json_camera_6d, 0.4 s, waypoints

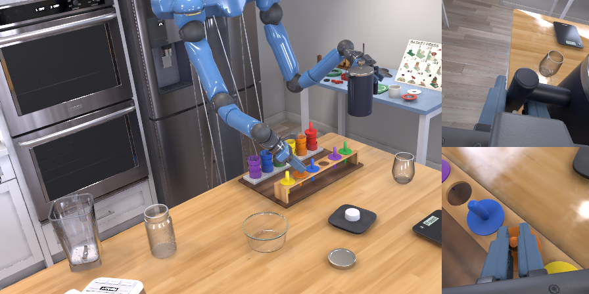R 318 83 1874, 74 62 26, -6 45 -89, 13. L 689 -300 2080, 51 71 -49, -84 28 -47, 24. Base. Camera 1049, -11 -89 -44
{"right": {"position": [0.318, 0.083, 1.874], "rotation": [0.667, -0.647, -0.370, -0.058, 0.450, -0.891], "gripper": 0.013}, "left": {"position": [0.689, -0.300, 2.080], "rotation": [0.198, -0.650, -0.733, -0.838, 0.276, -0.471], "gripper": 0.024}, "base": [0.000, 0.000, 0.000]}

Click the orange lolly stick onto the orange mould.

{"right": {"position": [0.313, 0.034, 1.861], "rotation": [0.666, -0.648, -0.369, -0.058, 0.448, -0.892], "gripper": 0.007}, "left": {"position": [0.687, -0.303, 2.080], "rotation": [0.216, -0.659, -0.721, -0.839, 0.252, -0.482], "gripper": 0.000}, "base": [0.000, 0.000, 0.000]}
